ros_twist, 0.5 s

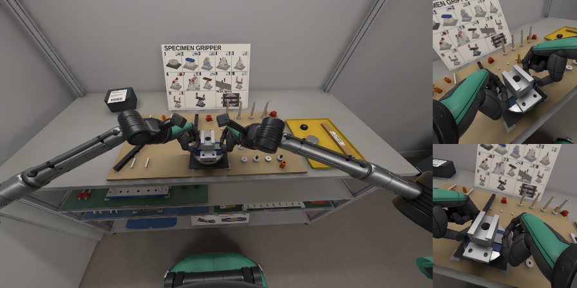R 478 -42 71, 6 45 -89, 99 -10 1, 0, tips 16 37 106, 19 56 109, 7 45 63, -10 43 56, -22 41 51. L 475 39 73, -10 -44 -89, -97 24 -1, 0, tips 18 -42 106, 20 -50 108, 7 -45 64, -11 -43 56, -22 -42 51. Base. Head -3 40. Camera 145 -6 456, 67 -4 -74, -5 -100 1

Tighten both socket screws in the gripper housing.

right_twist: {linear: {x: 0.001, y: 0.000, z: 0.000}, angular: {x: 0.00, y: -0.01, z: -0.24}}
right_gripper: {position: 0.000}
right_thumb: {thumb_x: 0.000, thumb_y: 0.000, thumb_z: 0.000}
right_index: {index_x: 0.000, index_y: 0.000, index_z: 0.000}
right_middle: {middle_x: 0.000, middle_y: 0.000, middle_z: 0.000}
right_ring: {ring_x: 0.000, ring_y: 0.000, ring_z: 0.000}
right_little: {little_x: 0.000, little_y: 0.000, little_z: 0.000}
left_twist: {linear: {x: -0.001, y: -0.002, z: 0.000}, angular: {x: 0.00, y: 0.00, z: -0.25}}
left_gripper: {position: 0.000}
left_thumb: {thumb_x: 0.000, thumb_y: 0.000, thumb_z: 0.000}
left_index: {index_x: 0.000, index_y: 0.000, index_z: 0.000}
left_middle: {middle_x: 0.000, middle_y: 0.000, middle_z: 0.000}
left_ring: {ring_x: 0.000, ring_y: 0.000, ring_z: 0.000}
left_little: {little_x: 0.000, little_y: 0.000, little_z: 0.000}
cmd_vel: {linear: {x: 0.000, y: 0.000}, angular: {z: 0.000}}
head: {pan: 0.00, tilt: 0.00}
